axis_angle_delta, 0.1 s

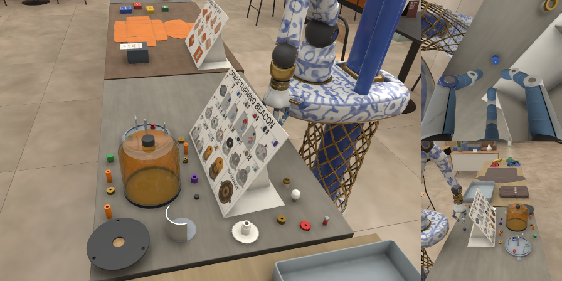R 280 189 111, -1 -1 -100, 99 16 -1, 38, tips 0 -27 147, 23 13 146, -23 13 146. Base. Camera 713 1020 722, -20 -77 -60, -97 23 4

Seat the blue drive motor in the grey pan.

position: 0.0 0.7 -3.3; rotation: 0.01 -0.06 -1.00 9.1; gripper: 3.8; thumb: 0.0 0.0 0.0; index: 0.0 0.1 0.0; middle: 0.0 0.1 0.0
base: 0.0 0.0 0.0
